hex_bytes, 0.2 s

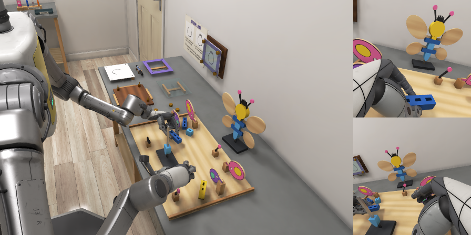R 10 710 643, -23 64 74, 96 0 29, 104, tips 9 -10 133, 25 112 135, 7 113 135, -11 113 131. L 23 825 956, 48 64 -59, -78 2 -62, 7, tips 16 -34 134, 17 -66 135, 7 -47 74, -11 -44 65. Base. Camera 901, 3 60 80, 100 -4 0

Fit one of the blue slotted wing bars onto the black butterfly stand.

80080080080080080000080080080080080080080080080080080080099E8826A17977FE85CFFF8008008008008008008018007F38007FC7E7800800800
